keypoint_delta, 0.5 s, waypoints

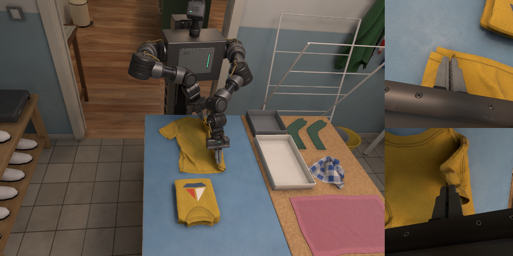R 160 975 1128, 39 92 5, 91 -39 11, 2. L 243 1014 850, 16 86 -48, -98 9 -16, 3. Base. Camera 1889, 8 68 73, 99 -11 0

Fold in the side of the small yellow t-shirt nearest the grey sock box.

R460544495517493503508494502 L482519499516497500506497499 B500500500
